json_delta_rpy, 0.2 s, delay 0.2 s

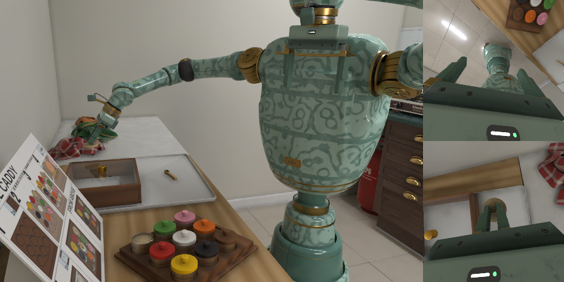R 491 -661 951, 54 -26 -80, -42 -91 1, 14. L 357 152 1222, -1 -1 -100, 0 -100 1, 110. Base. Camera 1019 510 1296, -68 -68 -27, -71 70 2

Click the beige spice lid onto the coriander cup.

{"right": {"position": {"x": 12.5, "y": 46.6, "z": 0.6}, "rotation": {"roll": -0.1, "pitch": 0.2, "yaw": 4.7}, "grip": 0.00}}
